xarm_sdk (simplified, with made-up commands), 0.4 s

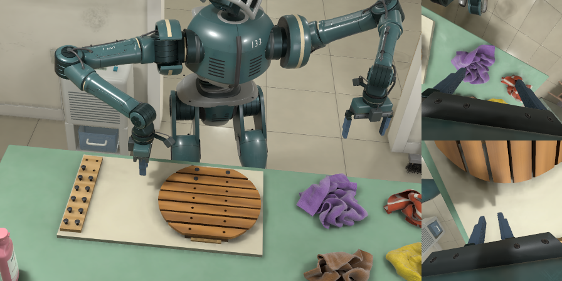R 347 -324 855, 1 0 -100, 97 -24 0, 27. L 437 338 1018, 0 0 -100, 0 100 0, 110. Base. Camera 1766 -457 2218, -73 18 -66, 18 98 6
right.set_servo_cartesian([347.2, -323.9, 855.3, 179.7, -0.1, 76.2])
right.set_gripper_position(207)
left.set_servo_cartesian([437.3, 338.2, 1018.1, -180.0, 0.0, -180.0])
left.set_gripper_position(850)
base.move(0.0, 0.0, 0.0)

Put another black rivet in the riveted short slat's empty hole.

right.set_servo_cartesian([314.3, -424.2, 854.4, 179.7, 0.2, 76.1])
left.set_servo_cartesian([437.5, 338.2, 1018.0, -180.0, 0.0, -180.0])
base.move(0.0, -0.1, 0.0)
